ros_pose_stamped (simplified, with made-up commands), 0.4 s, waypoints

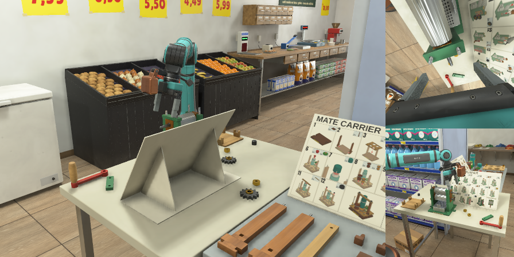R 680 -399 1047, 7 -27 -96, 97 25 0, 110. Base. Camera 1889 -863 1401, -85 42 -31, 44 90 0
pose: {position: {x: 0.6801, y: -0.3989, z: 1.0473}, orientation: {x: 0.606, y: 0.783, z: -0.085, w: 0.110}}
gripper: {position: 0.1098}
base: {forward: 0.0000, left: 0.0000, turn_left: 0.000}

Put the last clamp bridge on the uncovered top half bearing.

pose: {position: {x: 0.7331, y: -0.5547, z: 0.9896}, orientation: {x: 0.707, y: 0.693, z: -0.100, w: 0.097}}
base: {forward: -0.0001, left: 0.0001, turn_left: 0.000}
